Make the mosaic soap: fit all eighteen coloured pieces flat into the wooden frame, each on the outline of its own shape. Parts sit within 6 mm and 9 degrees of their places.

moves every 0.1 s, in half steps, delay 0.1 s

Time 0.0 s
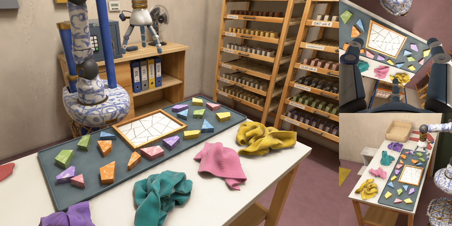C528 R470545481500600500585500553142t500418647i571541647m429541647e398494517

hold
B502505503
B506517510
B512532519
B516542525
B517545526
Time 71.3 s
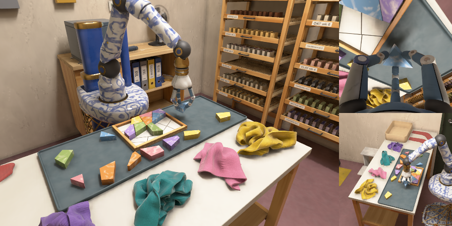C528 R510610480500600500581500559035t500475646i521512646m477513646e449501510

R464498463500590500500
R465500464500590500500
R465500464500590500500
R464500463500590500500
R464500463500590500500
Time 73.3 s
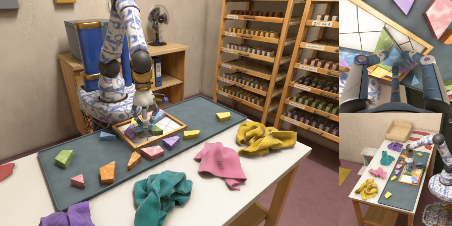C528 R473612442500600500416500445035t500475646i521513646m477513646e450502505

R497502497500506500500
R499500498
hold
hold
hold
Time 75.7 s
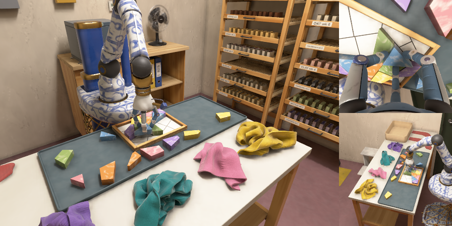C528 R473617444500600500415500447038t500473646i523513646m476514646e452503504

R499492498t500497500m498501500
R491484489t500497500i503502500
R482480476500504500500
R466482450500508500500i502501500
R451490426500510500500t500499500m499500500
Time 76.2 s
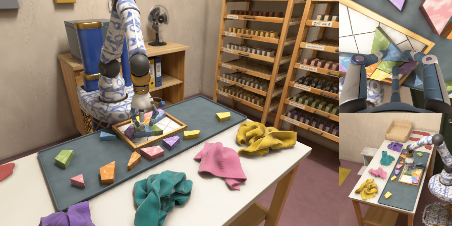C528 R470614440500600500414500449044t500470646i526515646m474515646e450503503

R439496408500510500500
R430498397500512500500
R427498394500514500500
R427500394500514500500
R426500393497514500500
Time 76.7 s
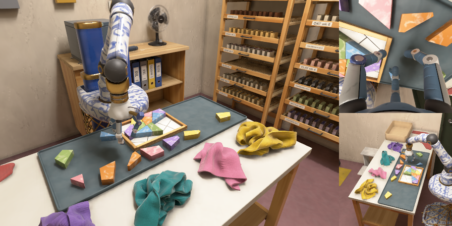C528 R450613411500600501408500460045t500469646i526515646m473515646e450513483

R426500393497514500500
R427504394498514501500
R431512399498512501500
R440516412497510500500
R452518430497510500500
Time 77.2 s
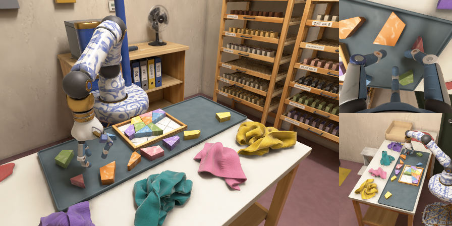C528 R431615384500600501404500471046t500469646i526515646m473515646e442530461

R471512456
R488506479497502500500
R496502493
hold
hold
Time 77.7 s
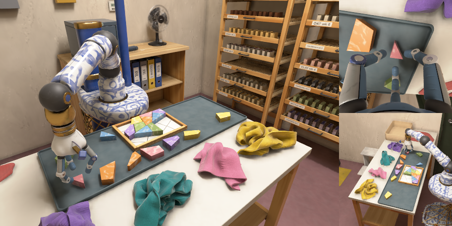C528 R427617378500600500403500474046t500469646i526515647m473515646e439536456

hold
hold
R500510500t500505500i495497500m505498500
R502522499t500510500i491495500m509495500
R502526499t500511500i490494500m510494500
R500522500t500503500i498499500m502499500
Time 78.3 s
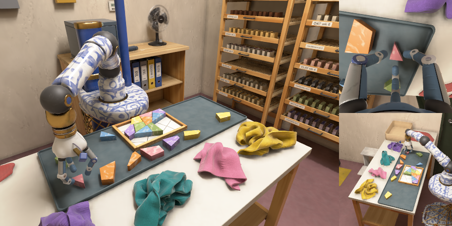C528 R427620377500600500403500474033t500476646i521512647m479512647e439537456

R500514500t500504499i494497498m506497498
Rt500502500i498499500m502499500
Rt500504500i497498500m503498500
Rt500499500i500499500m500499500
Rt500502498i495497497m505497497
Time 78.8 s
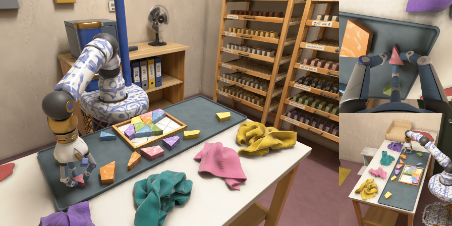C528 R427623377500600500403500474023t500480646i516509646m483509646e439538455

Rt500504498i493496497m506497497
Rt500506498m506497497
hold
Ri494497497m506497498
R500490500
R498476501i493496496
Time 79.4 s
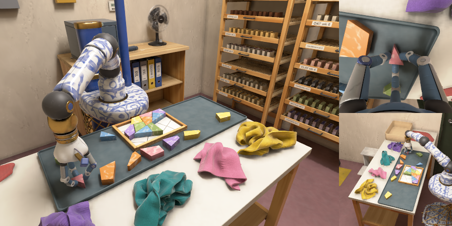C528 R427621377500600500403500474021t500481646i515509646m484509646e439538455

R502454509500496500500m507497497e506480513
R505440519500488500500i493496497
R513448544500472500500
R519468570500456500500
R529484593501440502500
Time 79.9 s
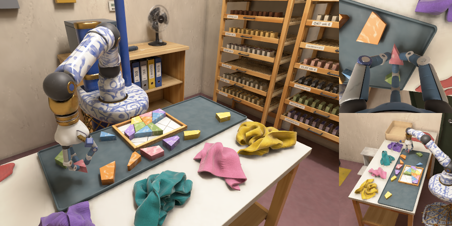C528 R430610386500600499411500455021t500481646i516509646m484509646e442525465

R536496608501430502500
R538500617503424500500
R536500618503422500500
R536500618501422502500
R536502618501422502500
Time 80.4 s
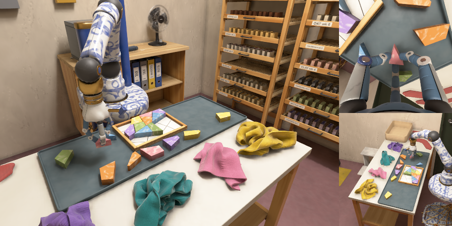C528 R440610417500600499460499408021t500481646i516509646m484509646e440506489

R538504617503422500500
R536508611503426500500
R530512598503436500500
R523512577503450500500
R516510547503468500500
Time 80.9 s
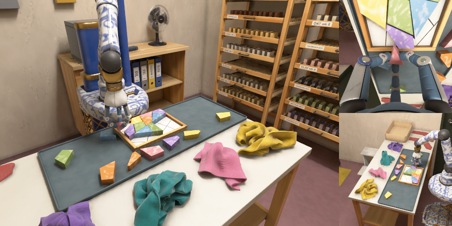C528 R448612444500600499521499402021t500481646i516509646m484509646e432497506

R509506524501484502500
R502502509500494500500
R500500503
hold
hold
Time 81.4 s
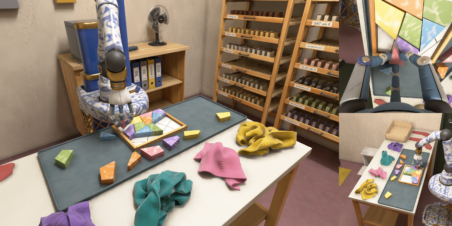C528 R449613448500600499529499404021t500481646i516509646m484509646e431497508

hold
R500502500502500499500
R498506501
R498508501503500497500
R498508501
R500510500500498497500
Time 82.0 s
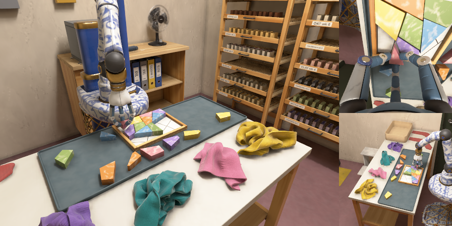C528 R449614448501600501529501404021t500481646i516509646m484509646e432497506

R502510499
R502510499
R502510499
R500508500
R500504500
